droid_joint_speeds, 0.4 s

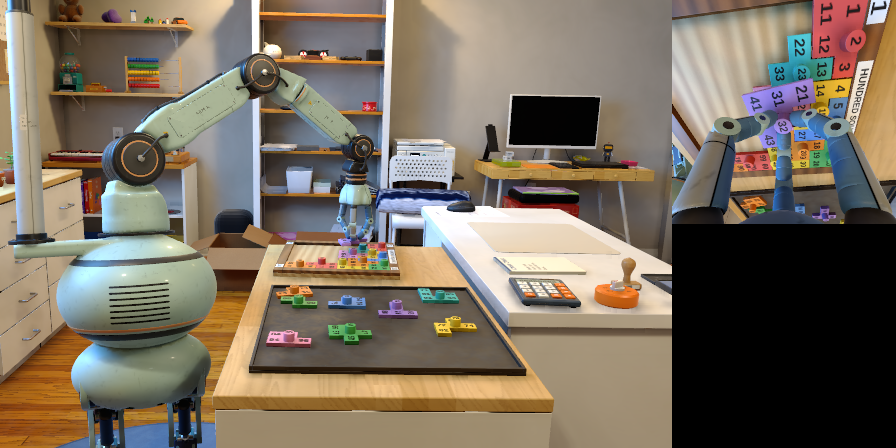R joints 76 50 76 13 53 62, 116 -591 795, 0 1 -100, -82 -57 0, 16, tips 0 -17 146, 13 8 146, -14 8 146. Torso joints 190. Base. Camera -1521 -6 1197, 93 -30 -21, -30 -95 2

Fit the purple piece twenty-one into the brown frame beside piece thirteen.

[-0.21, 0.27, -0.58, -0.05, 0.26, 0.62, 0.99, 0.000, 0.000, 0.000, 0.000, 0.000, 0.000, 0.000, 0.000, 0.000, 0.000, 0.000, 0.000, 0.000]
